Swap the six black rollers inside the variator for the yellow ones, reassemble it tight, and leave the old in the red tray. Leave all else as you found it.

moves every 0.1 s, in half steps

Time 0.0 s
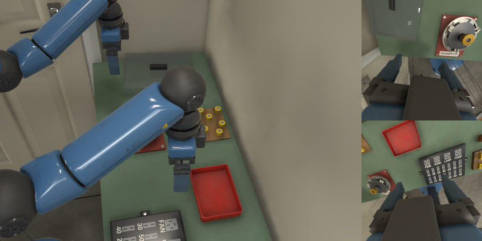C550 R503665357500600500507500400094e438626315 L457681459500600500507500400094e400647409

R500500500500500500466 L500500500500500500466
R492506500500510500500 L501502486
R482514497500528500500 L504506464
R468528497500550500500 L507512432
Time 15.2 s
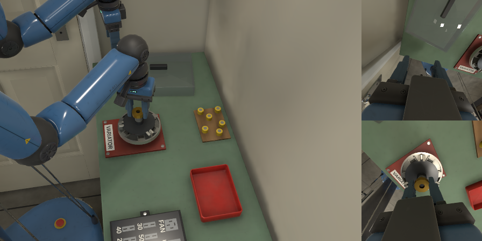C550 R475702426500600500600500495034e431647359 L451689490500600500533500406060e389652444

R500500500500394500500
R500500500500394500500
R500498500500394500500
R500498500500392500500
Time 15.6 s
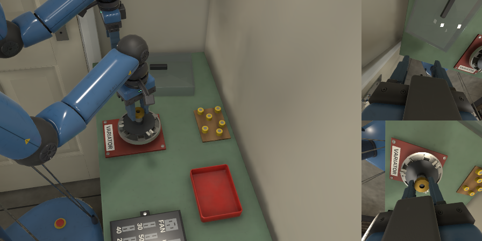C550 R475702426500600500572500570034e431647359 L451689490500600500533500406060e389652444

R500498500500394500500
R500498500500394500500
R500498500500392500500
R500498500500394500500
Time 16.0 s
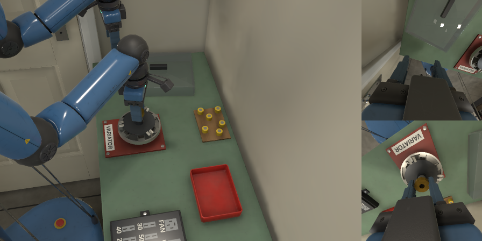C550 R475702426500600500498500600034e431647359 L451689490500600500533500406060e389652444

R500498500500394500500
R500498500500400500510
R500500500500436500509
R500500500500476500500
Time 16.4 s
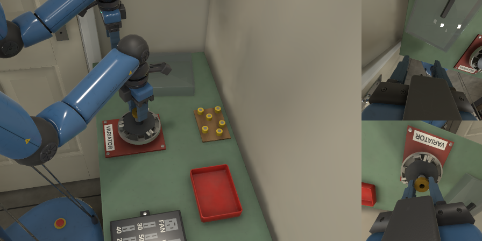C550 R475702426500600500436500577038e431647359 L451689490500600500533500406060e389652444

R500500498500494500500
R500500498500506500500
R500500500500544500500
R500498500500586500500
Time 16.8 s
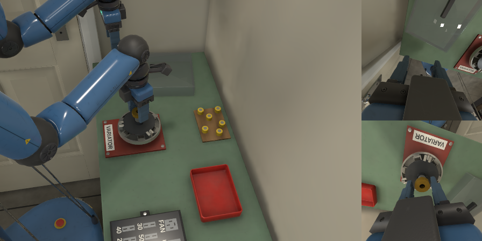C550 R475702426500600500446500584043e431647359 L451689490500600500533500406060e389652444

R500498500500604500500
R498500500500606500500
R498500500500606500500
R500500500500606500500
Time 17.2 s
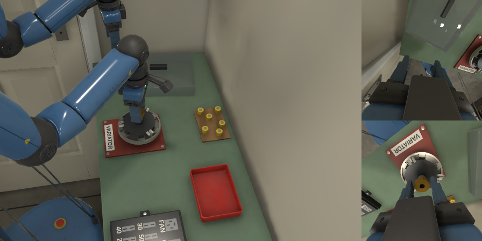C550 R475702426500600500513500599043e431647359 L451689490500600500533500406060e389652444

R500500500500606500500
R500500500500608500500
R500498500500608502500
R500498500500606502500
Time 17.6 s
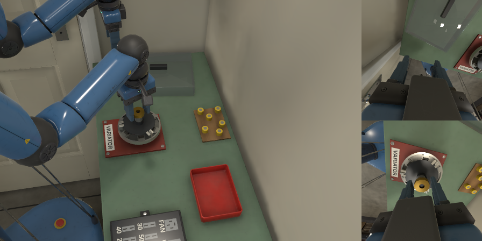C550 R475702426500600500587500549043e431647359 L451689490500600500533500406060e389652444

R500500500500606500500
R500500498500606500500
R498500498500606500500
R500500500500606500500
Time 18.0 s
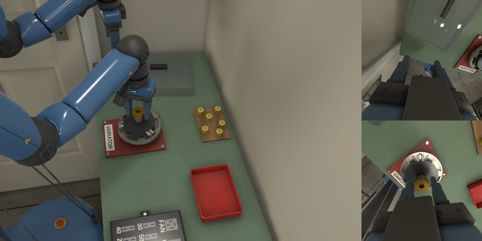C550 R475702426500600500596500470043e431647359 L451689490500600500533500406060e389652444

R500500500500608500500
R500498500500608500500
R500498500500606500500
R500500500500606500500
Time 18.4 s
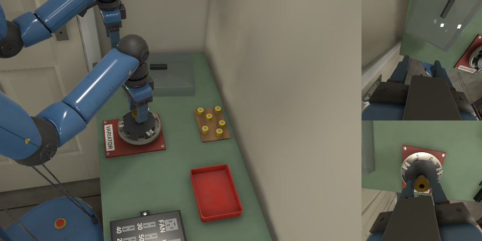C550 R475702426500600500543500410043e431647359 L451689490500600500533500406060e389652444

R500500500500606500500
R500500500500606500500
R498500500500606500500
R498498500502608500500
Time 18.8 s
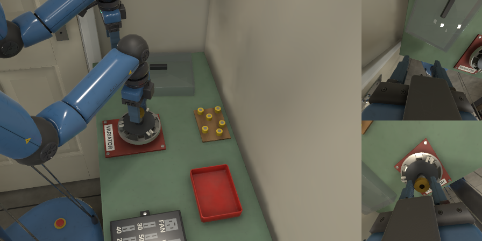C550 R475702426500600500464500407043e431647360 L451689490500600500533500406060e389652444

R500498500502608500500
R500500500500606500500
R500500500500606500500
R500500500500606500500
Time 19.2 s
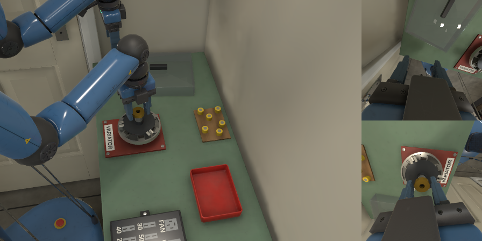C550 R475702426500600500407500463043e431647359 L451689490500600500533500406060e389652444

R500500500500606500500
R500498500500600500460
R500498500500564500460
R500500500500522500460
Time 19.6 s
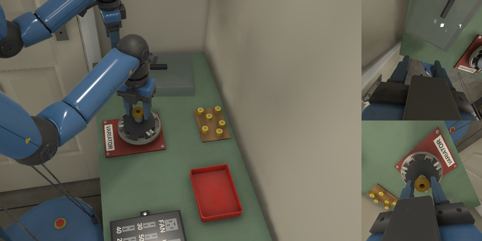C550 R475702426500600500405500530043e431647360 L451689490500600500533500406060e389652444

R500500500500504500500
R500500500500500500461
hold
hold
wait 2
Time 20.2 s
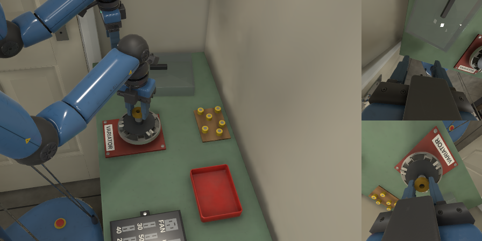C550 R475702426500600500405500531034e431647360 L451689490500600500533500406060e389652444

R500500498500454500500
R500498498500410500500
R500498500500396500500
R500498500500394500500
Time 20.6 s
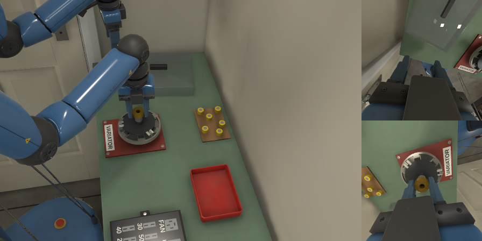C550 R475702426500600500402500478034e431647360 L451689491500600500533500406060e389652444

R500498500500392500500
R500498500500392500500
R500498500500394500500
R500498500500394500500
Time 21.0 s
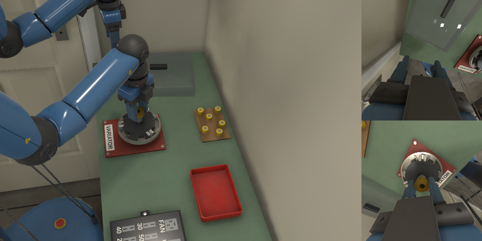C550 R475702426500600500450500414034e431647360 L451689490500600500533500406060e389652444

R500498498500394500500
R500498500500394500500
R500498500500392500500
R500498500500392500500
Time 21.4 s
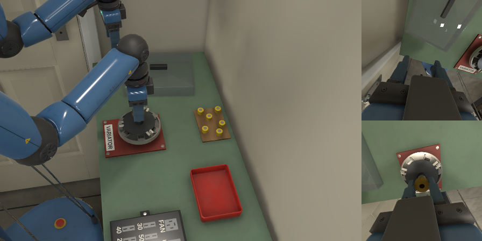C550 R475702426500600500529500404034e431647359 L451689490500600500533500406060e389652444

R500498500500394500500
R500498500500394500500
R500498500500392500500
R500498500500394500500
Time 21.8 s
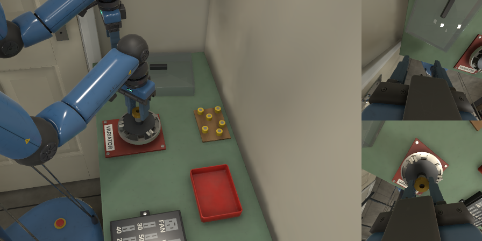C550 R475702426500600500590500456034e431647359 L451689490500600500533500406060e389652444

R500498500500394500500
R500498500500394500500
R500498500500392500500
R500498500500392500500
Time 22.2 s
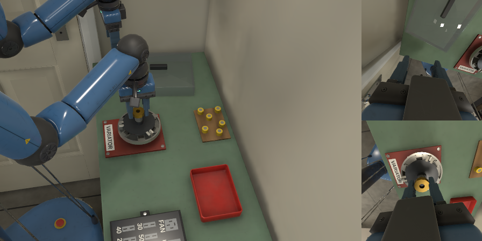C550 R475702426500600500594500535034e431647359 L451689490500600500533500406060e389652444

R500498500500394500500
R500498500500394500500
R500498500500392500500
R500498500500394500500
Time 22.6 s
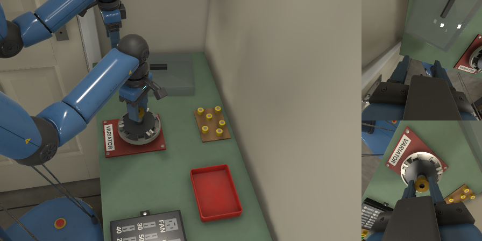C550 R475702426500600500538500593034e431647359 L451689490500600500533500406060e389652444

R500498500500394500500
R500498500500394500500
R500498500500392500500
R500498500500400500510
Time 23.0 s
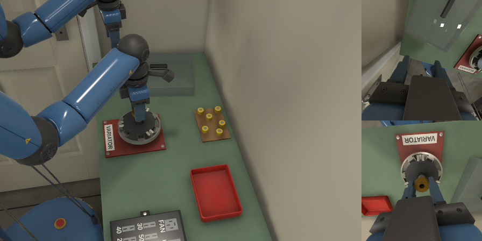C550 R475702426500600500459500591034e431647360 L451689490500600500533500406060e389652444

R500498500500438500509
R500500500500476500500
hold
R500500498500506500500
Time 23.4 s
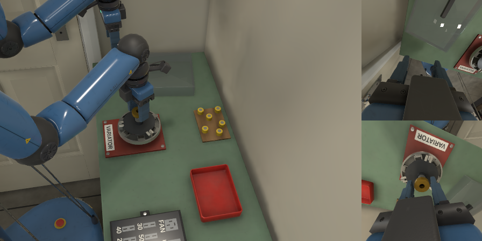C550 R475702426500600500434500575043e431647360 L451689490500600500533500406060e389652444

R500500498500544500500
R500500500500586500500
R500498500500604500500
R498498500500606500500
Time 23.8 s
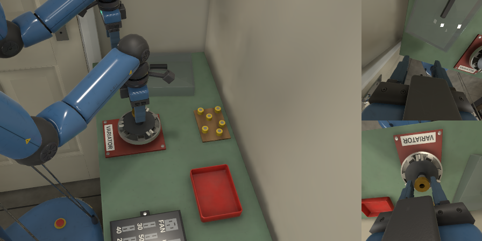C550 R475702426500600500482500598043e431647359 L451689490500600500533500406060e389652444

R498500500500606500500
R500500500500608500500
R500500500500606500500
R500500500500606500500
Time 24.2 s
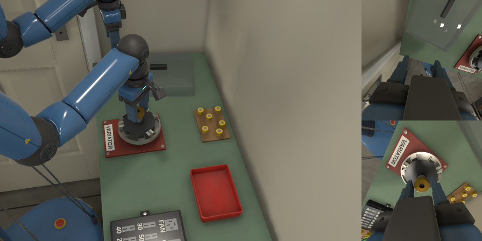C550 R475702426500600500560500580043e431647359 L451689490500600500533500406060e389652444

R500500500500606500500
R500500498500606500500
R500498498500608502500
R498498500500608502500
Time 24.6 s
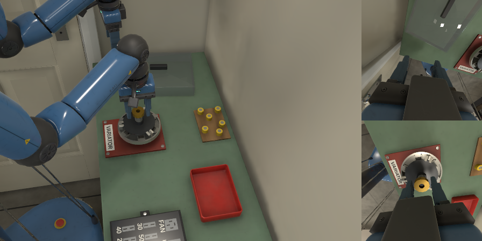C550 R475702426500600500599500511043e431647359 L451689490500600500533500406060e389652444

R500500500500606500500
R500500500500606500500
R500500500500606500500
R500500500500608500500
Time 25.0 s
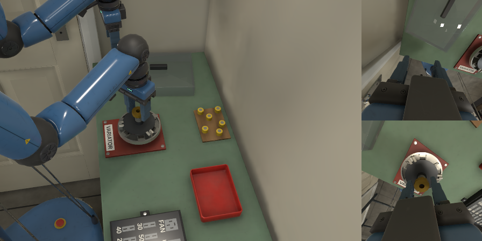C550 R475702426500600500576500435043e431647359 L451689490500600500533500406060e389652444

R500500500500606500500
R500498500500606500500
R498498500500606500500
R498500500500608500500
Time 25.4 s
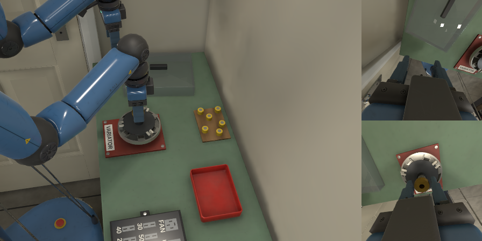C550 R475702426500600500504500400043e431647359 L451689490500600500533500406060e389652444

R500500500500608500500
R500498500500606500500
R500498500500606500500
R500500500502608500500
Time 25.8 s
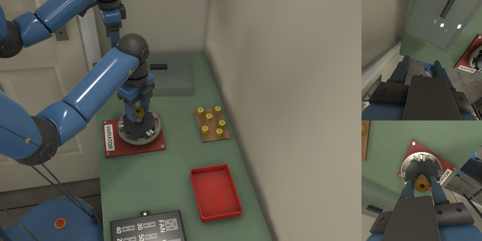C550 R475702426500600500430500429043e431647360 L451689490500600500533500406060e389652444

R500500500502608500500
R500500498500606500500
R500500500500606500500
R500500500500600500460
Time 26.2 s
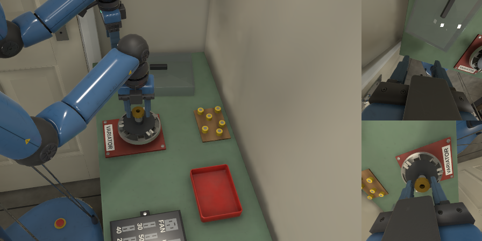C550 R475702426500600500400500503043e431647359 L451689490500600500533500406060e389652444

R500498500500562500460
R500498500500522500460
hold
R500500500500500500490
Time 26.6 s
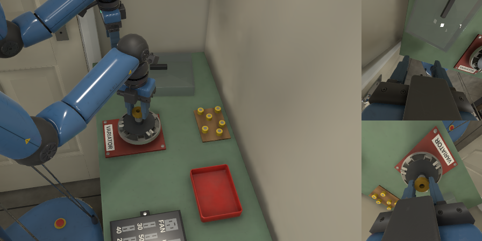C550 R475702426500600500405500531034e431647359 L451689490500600500533500406060e389652444

R500500500500500500490
R500500500500500500490
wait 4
R500500500500454500500
R500500500500410500500
R500500500500396500500
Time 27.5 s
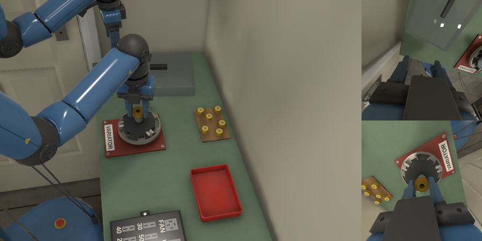C550 R475702426500600500400500498034e431647359 L451689490500600500533500406060e389652444

R500500500500394500500
R500500500500392500500
R500500500500392500500
R500500500500394500500
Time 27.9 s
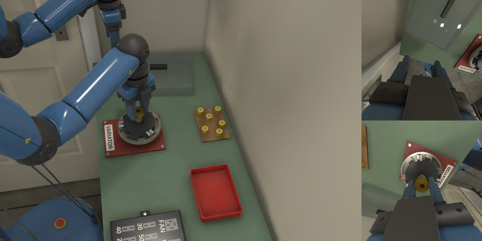C550 R475702426500600500433500426034e431647360 L451689490500600500533500406060e389652444

R500500500500394500500
R500500500500392500500
R500500500500392500500
R500500500500394500500
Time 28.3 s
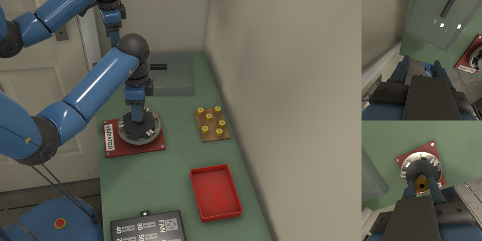C550 R475702426500600500509500400034e431647360 L451689490500600500533500406060e389652444

R500500500500394500500
R500500500500394500500
R500500500500392500500
R500500500500392500500
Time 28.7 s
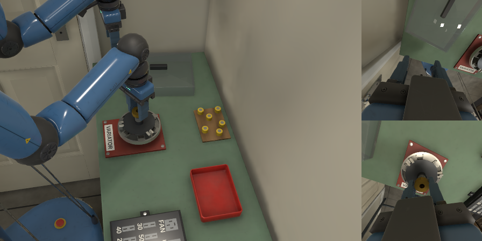C550 R475701426500600500579500438034e431647360 L451689490500600500533500406060e389652444

R500500500500394500500
R500500500500394500500
R500500500500392500500
R500500500500392500500
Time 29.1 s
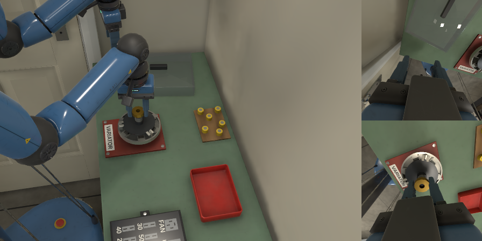C550 R475701426500600500599500515034e431647360 L451689490500600500533500406060e389652444

R500500500500394500500
R500500500500394500500
R500500500500394500500
R500500500500394500500
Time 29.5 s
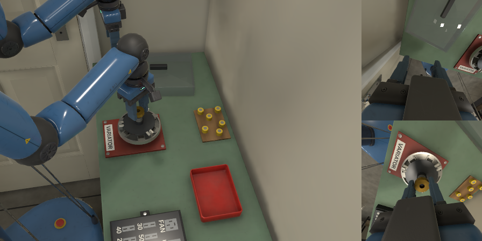C550 R475701426500600500556500583034e431647360 L451689490500600500533500406060e389652444

R500500500500394500500
R500500500500392500500
R500500500500392500500
R500500500500394500500
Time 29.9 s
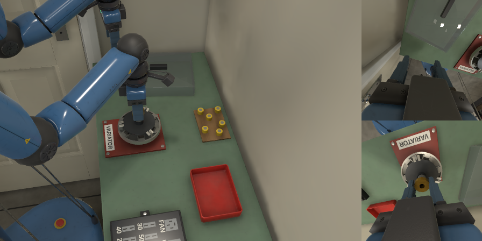C550 R475701426500600500478500598034e431647359 L451689490500600500533500406060e389652444

R500500500500400500510
R500500500500438500508
R500500500500476500500
hold
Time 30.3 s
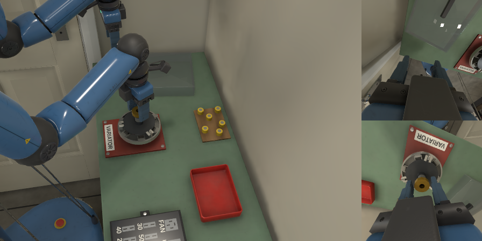C550 R475701426500600500434500575044e431647359 L451689490500600500533500406060e389652444

R500500500500506500500
R500500500500542500500
R500498500500580500500
R500498498500598500500
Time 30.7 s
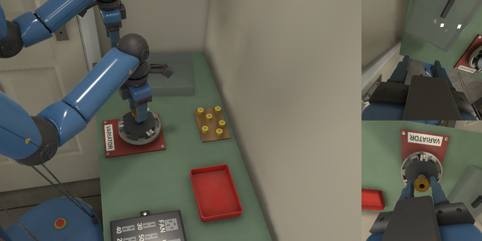C550 R475701426500600500461500592042e431647360 L451689490500600500533500406060e389652444

R500500500500600500500
R500500500500600500500
R500500500500602500500
R500500500500602500500
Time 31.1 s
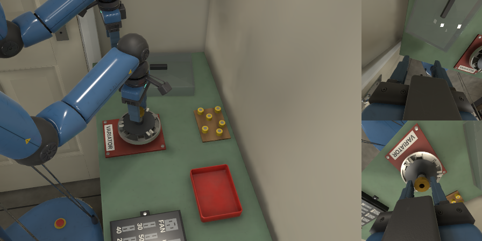C550 R475701426500600500536500593042e431647359 L451689490500600500533500406060e389652444

R498500500500602500500
R498498500500600500500
R500498498500600500500
R500500500500602500500
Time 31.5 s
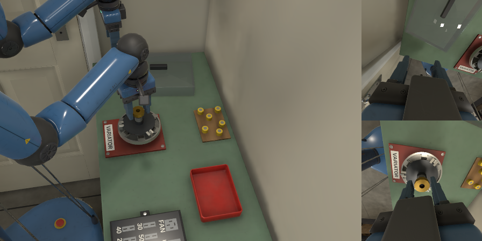C550 R475701426500600500591500541042e431647359 L451689490500600500533500406060e389652444

R500500500500600500500
R500500500500600500500
R500500500500602500500
R500500500500602500500
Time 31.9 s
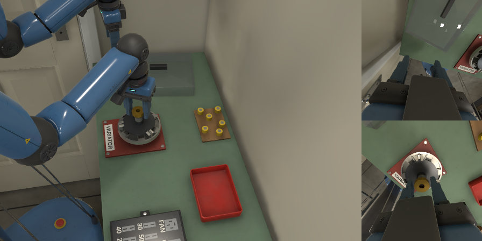C550 R475701426500600500594500465042e431647360 L451689490500600500533500406060e389652444

R500498500500594500460
R500498500500558500460
R500500500502522500460
R500500500502506500500
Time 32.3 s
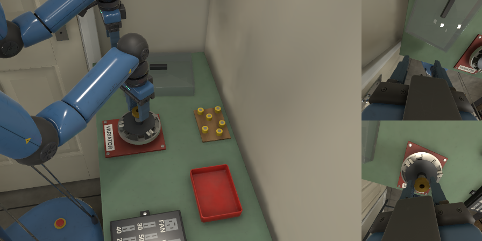C550 R475701426500600500568500427035e431647359 L451689490500600500533500406060e389652444

R500500498500504500465
hold
R500500498500494500500
R500500498500460500500
